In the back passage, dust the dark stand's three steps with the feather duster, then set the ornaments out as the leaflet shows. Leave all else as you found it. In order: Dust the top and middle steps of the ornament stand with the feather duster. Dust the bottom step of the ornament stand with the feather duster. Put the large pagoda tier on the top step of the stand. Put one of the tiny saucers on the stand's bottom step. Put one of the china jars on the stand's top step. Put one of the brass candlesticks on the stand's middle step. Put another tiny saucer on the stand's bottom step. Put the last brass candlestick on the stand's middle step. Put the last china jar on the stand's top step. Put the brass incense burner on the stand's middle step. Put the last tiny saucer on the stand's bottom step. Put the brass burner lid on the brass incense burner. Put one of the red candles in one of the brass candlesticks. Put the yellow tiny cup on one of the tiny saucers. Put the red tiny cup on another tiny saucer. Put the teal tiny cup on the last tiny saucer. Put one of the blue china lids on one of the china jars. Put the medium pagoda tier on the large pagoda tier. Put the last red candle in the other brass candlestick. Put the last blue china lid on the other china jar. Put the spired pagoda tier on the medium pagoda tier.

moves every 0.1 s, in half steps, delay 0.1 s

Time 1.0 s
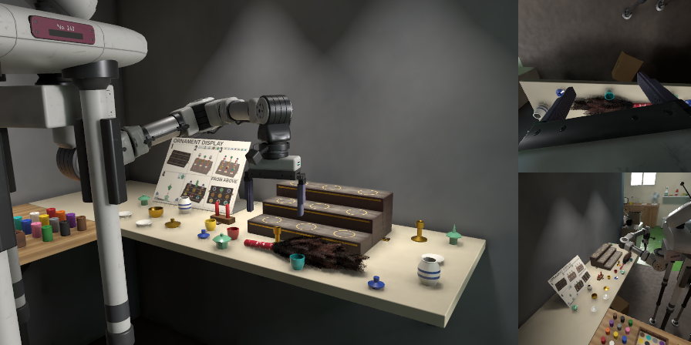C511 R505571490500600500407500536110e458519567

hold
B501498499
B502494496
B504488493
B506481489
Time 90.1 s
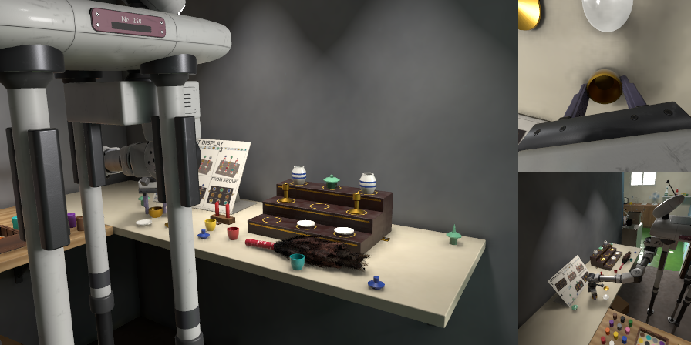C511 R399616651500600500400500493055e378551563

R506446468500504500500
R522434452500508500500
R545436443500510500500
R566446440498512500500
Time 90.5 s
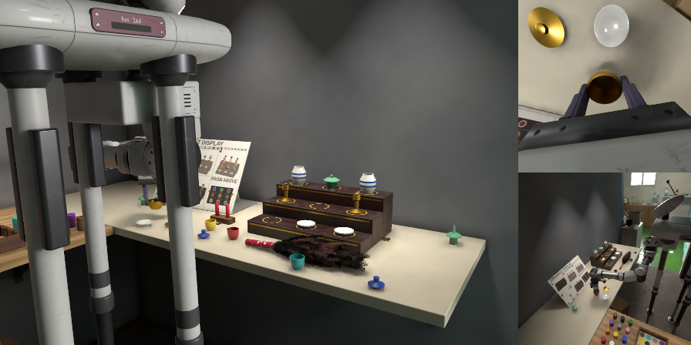C511 R403604642500600501400500498055e372545557

R582456442498512500500
R590462446500512498500e495490495
R595470449499512498500e501496502
R598474452498514500500e512494517
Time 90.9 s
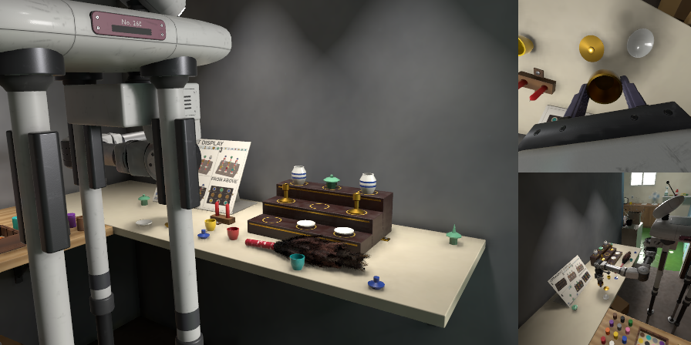C511 R422596630501600500400500507055e371543555

R602474455500514500500
R602482455500514500500
R603482460498514500500
R602484461499514498500
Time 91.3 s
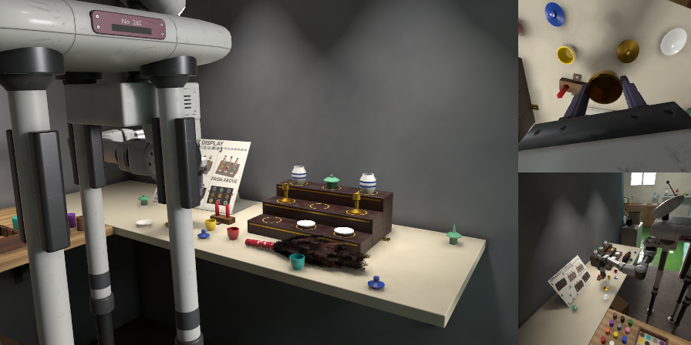C511 R443592621500600500401500517055e376540561

R602484461500514498500
R604486462500516500500
R606488464500516500500
R605490466500514500500
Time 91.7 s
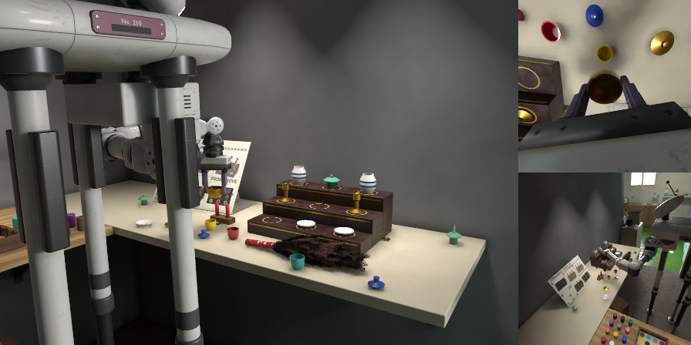C511 R465589613500600500404500528055e385538571

R603490468500514498500
R605490468500514498500e572498551
R606492471500514500500e578498550
R606492471500514500500e589498549
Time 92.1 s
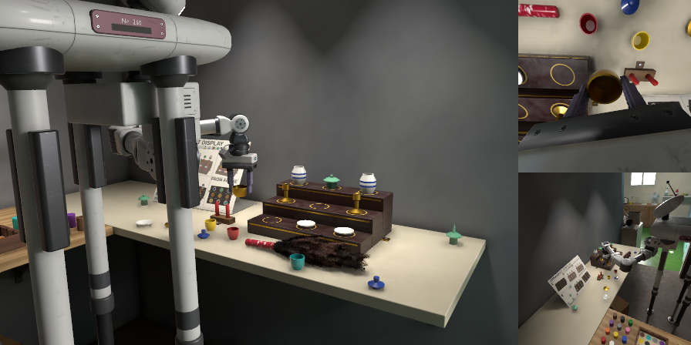C511 R488587607500600500407500538055e401536583

R606494471500514500500e590494543
R608494473500514498500
R607494475500514498500
R608494479500512500500
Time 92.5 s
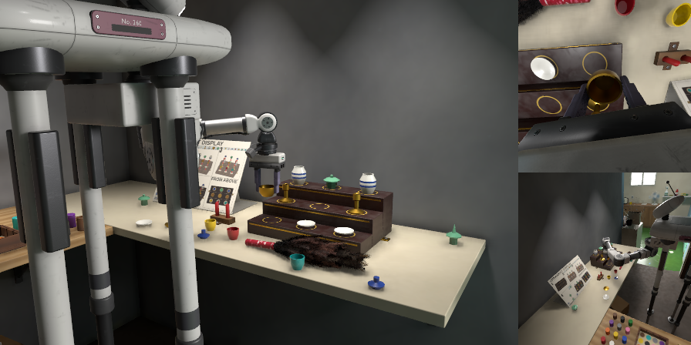C511 R510586601500600500412500547055e420535591

R608496479500512500500
R608496481500512498500
R607496483500512498500
R604496487500512500500
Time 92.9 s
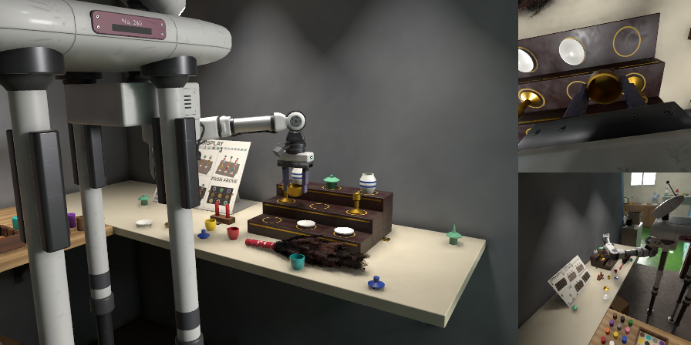C511 R530585598500600500416500554055e437534594

R587498491500508500500
R563500495500506498500
R533498498
hold
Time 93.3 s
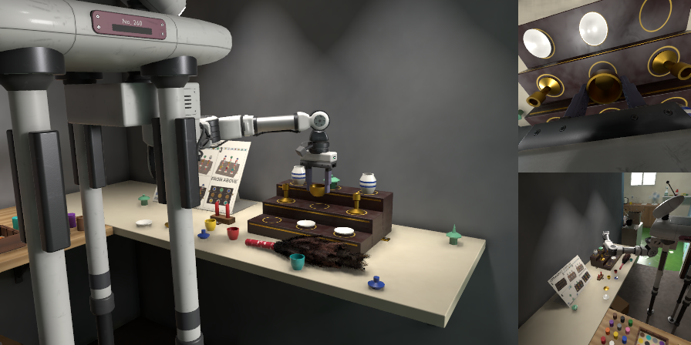C511 R547585596500600500419501559055e457533594

hold
hold
hold
R500516500
R500530500
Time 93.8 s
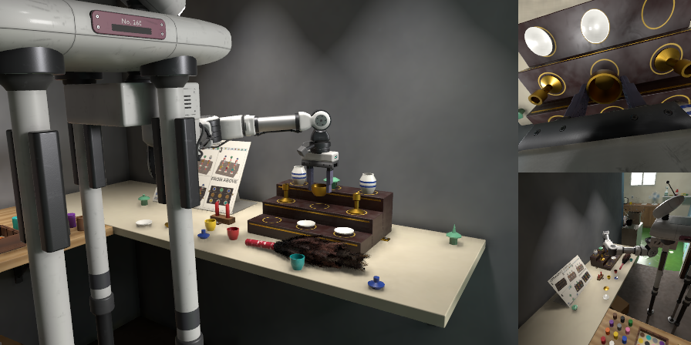C511 R547585596501600500419501559055e457533594

R500538500
R500536502
R500526500
R500516500502500500514
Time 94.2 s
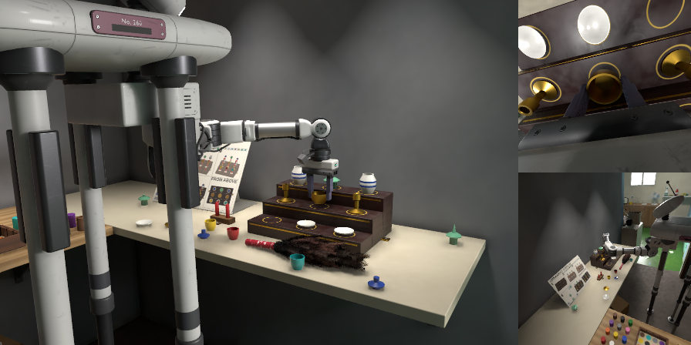C511 R548593596501600500419501559055e457537594

R500510500
R500506500
hold
hold
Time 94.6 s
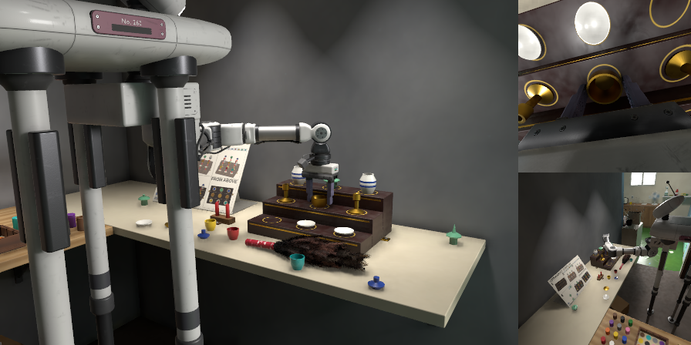C511 R548595596500600500419500559069e457538594

hold
R500474500
R494446500500498500506
R470434505500496500500
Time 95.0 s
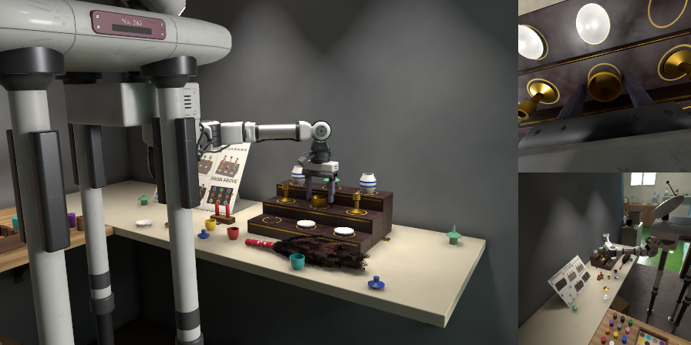C511 R547589596501600500419500558075e456535594

R442440510498494500500
R413462518498492500500e421488503
R396482522500492500500e399502500
R389500522500490500500
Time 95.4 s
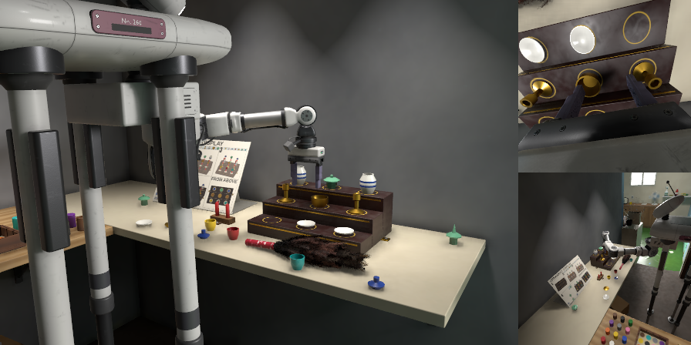C511 R534581599501600500416501554075e446531594

R388508522500490502500
R390516520500490502500
R390518520500490502500
R389522522498488501500
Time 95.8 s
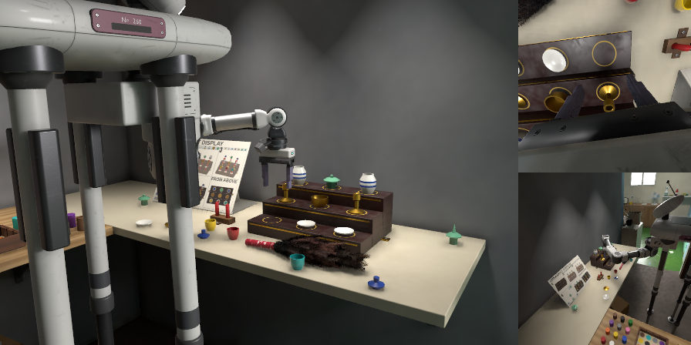C511 R507583604501600501412500547075e418534590

R389524522498488500500
R390524520500488500500
R392524521500488502500
R392526521500488502500
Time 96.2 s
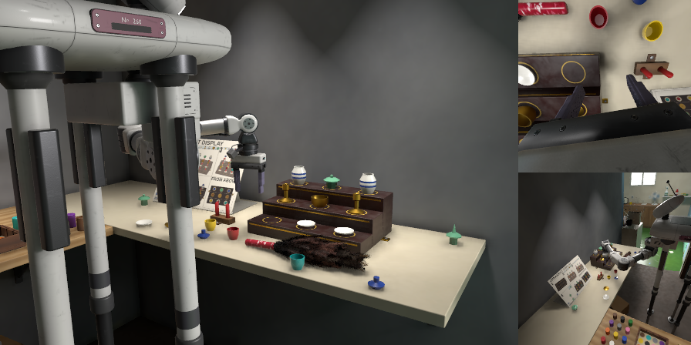C511 R486588607501600500408501540075e402537583

R392526521500488500500e421522443
R392526521500488500500e426522440
R392526521500490502500
R392526521500490502500
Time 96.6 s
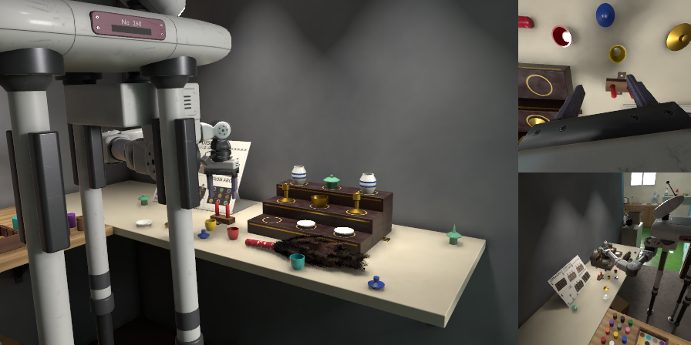C511 R464593612501600500405501532075e385541571

R392526521500488500500
R390526520500488500500
R389526522500488500500
R391524523500490502500
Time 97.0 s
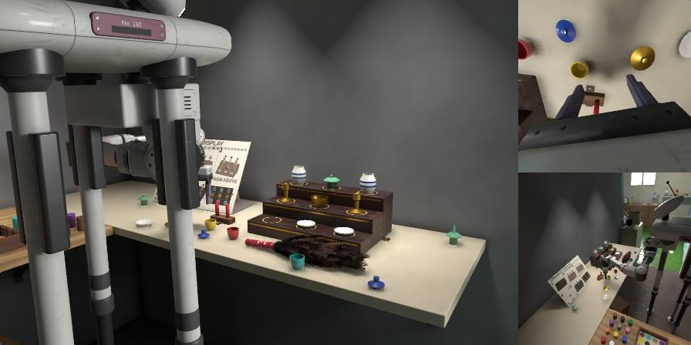C511 R437599617501600500403501523075e371544555

R390524520500490502500e469514449
R390522520500490500500e475516453
R390520520500490500500e478508457
R389516522501490502500e483504467
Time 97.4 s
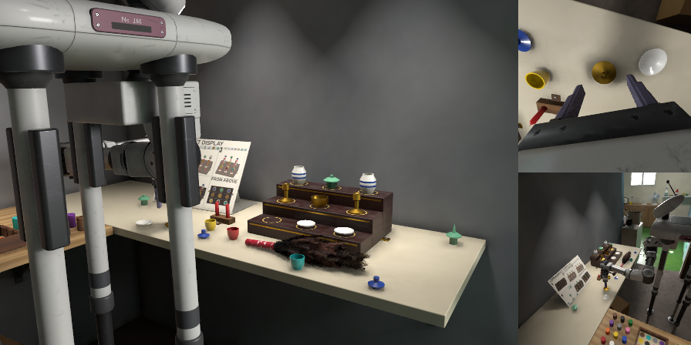C511 R414604621501600500401501516075e365546544

R394512521501490502500
R411506517500492500500
R435506513500496500500
R465502508
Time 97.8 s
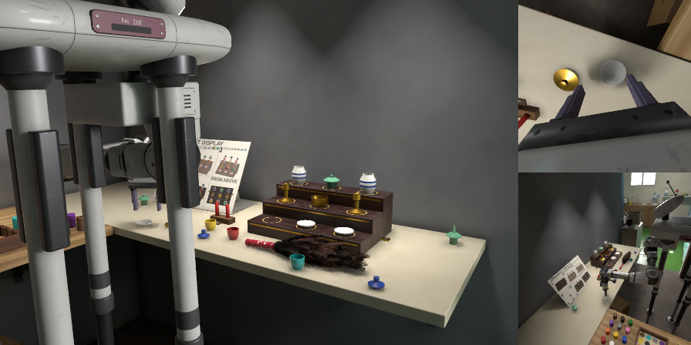C511 R395606624501600500401501511075e363547540

hold
hold
R500500500
R500502500
R500516500500498500500
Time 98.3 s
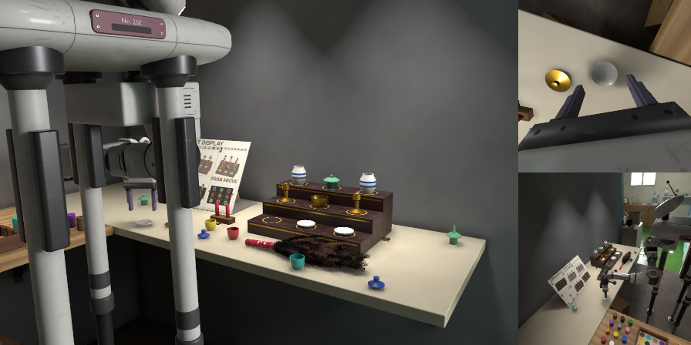C511 R394606625501600500401500511075e363547539

R502532500
R501548502
R501554502
R500546500
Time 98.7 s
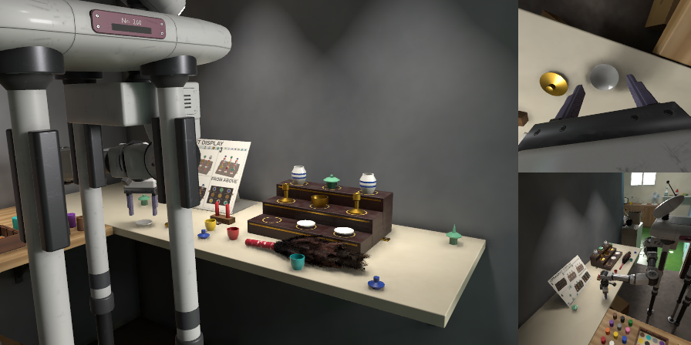C511 R394614625501600500400501510075e364551540

R500530500500500500460
R500516500500500500460
R500508500500500500460
R500502500500500500460
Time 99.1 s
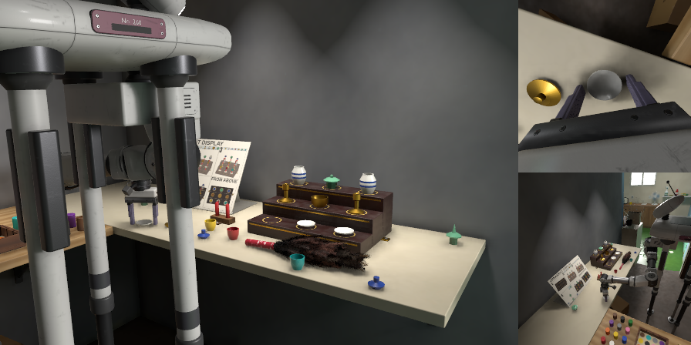C511 R394620625501600500401501510060e364553540

R500500500500500500490
R500500500500500500490
R500500500500500500490
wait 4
R507476498500502500500
R520450495500504500500
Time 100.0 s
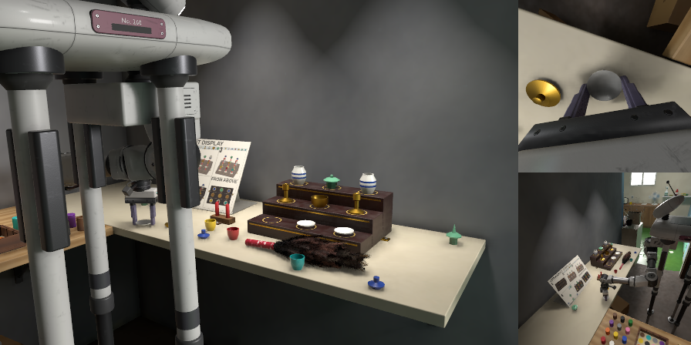C511 R394619625501600500401501510055e364552540

R550438488500508500500e499478504
R581444479500512500500
R601458476500514500500
R608468473500514500500
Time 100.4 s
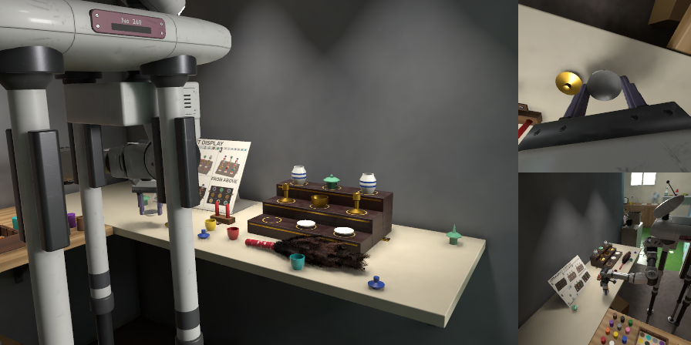C511 R406607622500600500401500517055e364547542

R612476472500514500500
R612480472500514500500
R612486472499516498500e529504548
R612488472499516498500
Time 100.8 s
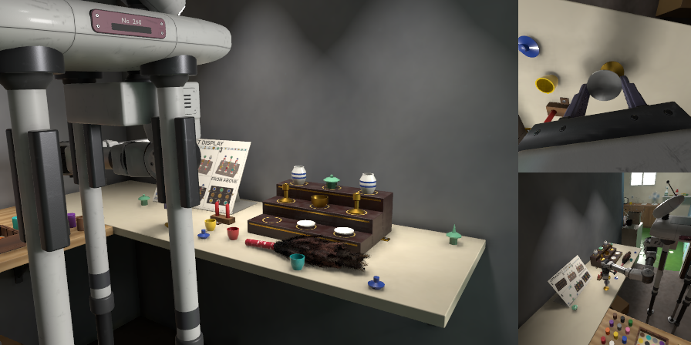C511 R427603617500600501403500526055e367545549

R612490472500516500500
R614492473500516500500
R614494473500516500500
R612494472500516498500
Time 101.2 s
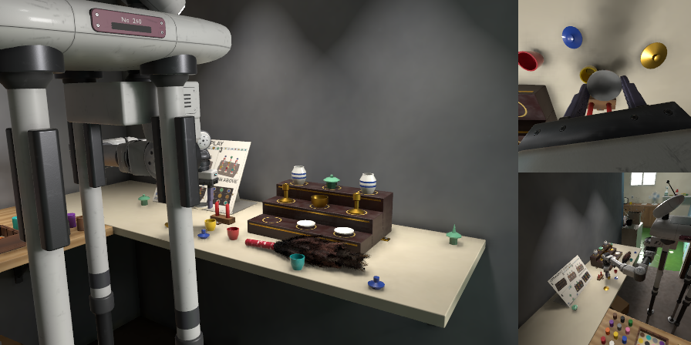C511 R451601611500600500407500537055e376545561

R612494470500516498500
R612496470500514500500e573506563
R614498473500514500500
R614498473500514498500
